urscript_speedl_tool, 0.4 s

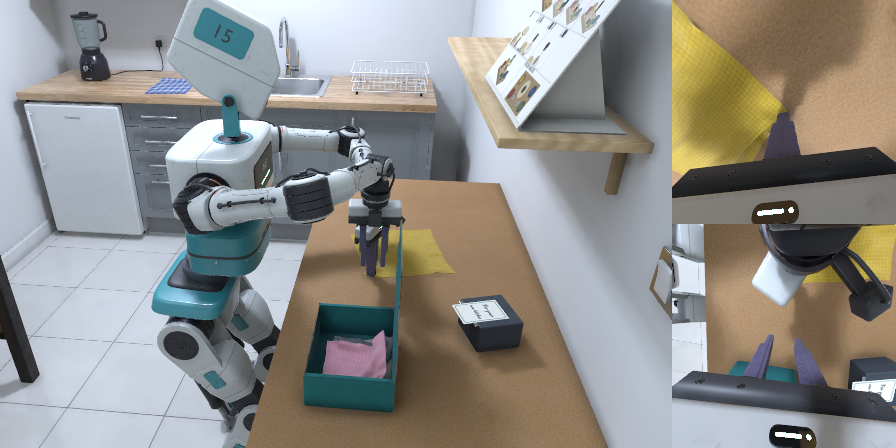R 98 740 1200, 0 100 0, 100 0 -6, 39. L 106 859 1334, 0 100 0, -51 1 -86, 0. Base. Camera 1673, 0 47 88, 100 0 0

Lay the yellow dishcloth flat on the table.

speedl(in_tool([0.013, 0.000, 0.007, 0.00, 0.00, 0.00]), a=5) # right
rq_move(178) # right
speedl(in_tool([-0.001, -0.002, -0.028, 0.01, 0.00, 0.00]), a=5) # left
rq_move(225) # left
set_base([0.000, 0.000, 0.000])
